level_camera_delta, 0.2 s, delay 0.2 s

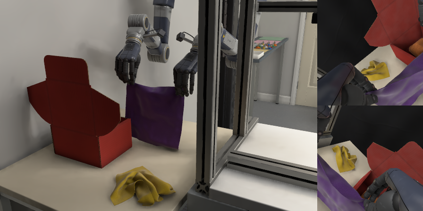R -105 310 1136, -3 99 -10, -28 -10 -95, 0, tips 15 41 122, 20 56 125, 4 56 124, -12 52 122, -28 54 109. L 65 325 1034, -13 99 -2, 62 10 78, 0, tips 15 -39 126, 22 -52 126, 3 -50 126, -12 -47 122, -28 -49 109. Base. Camera 549, -1 34 94, 100 3 0

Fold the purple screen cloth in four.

R516531527497500500500t501505498i500496498m500500500r500500500l500500500 L516529527498500502500t501486496i499509497m500502499r500500500l500499500 B500500500
